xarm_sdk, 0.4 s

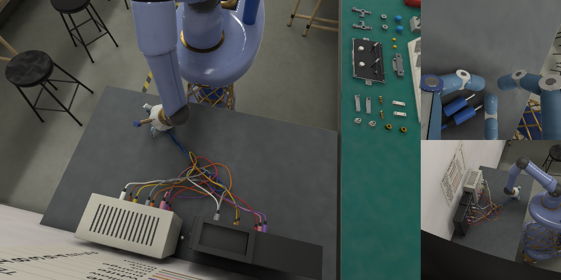R 356 -114 16, -25 -51 -82, -96 -1 29, 20, tips 0 -18 133, 16 9 133, -15 9 133. Base. Camera 727 165 809, -39 -7 -92, -22 98 2
arm.set_servo_cartesian([356.2, -113.8, 15.9, 160.5, -29.0, -79.9])
arm.set_gripper_position(118)
arm.move_thumb(0.0, -17.5, 132.6)
arm.move_index(15.7, 9.1, 132.8)
arm.move_middle(-15.4, 8.9, 132.7)
base.move(0.0, 0.0, 0.0)

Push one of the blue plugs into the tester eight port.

arm.set_servo_cartesian([356.2, -113.7, 6.0, 160.6, -29.0, -80.0])
arm.set_gripper_position(117)
arm.move_thumb(0.0, -17.3, 132.7)
arm.move_index(15.8, 9.6, 133.0)
arm.move_middle(-15.3, 8.9, 132.7)
